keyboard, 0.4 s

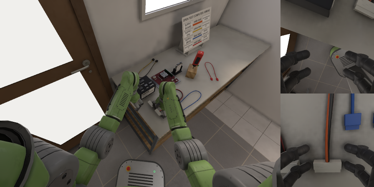R 143 730 370, 0 100 0, 57 0 -82, 60, tips 18 -38 139, 18 38 139, -18 38 139, -18 -38 139. L -50 677 388, 0 100 0, 82 0 -57, 61, tips 18 39 140, 18 -38 139, -18 -38 139, -18 38 139. Base. Camera 1588, 0 81 58, 100 0 0

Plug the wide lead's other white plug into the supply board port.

R> f3 s1 x26 thumb 0 11 -7 index 0 -12 -6 middle 0 -5 -3 ring 0 5 -3
